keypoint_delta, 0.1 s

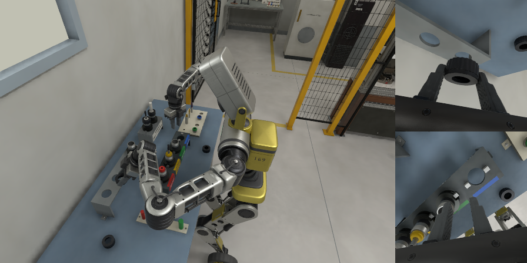R -94 749 905, 0 100 -1, 68 1 74, 28. L -311 790 579, -61 78 -11, 19 0 -98, 49. Base. Camera 980, 2 66 75, 100 -3 0

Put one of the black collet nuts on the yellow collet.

R508513551499500506507499498 L537481538504500504502501481 B500500500
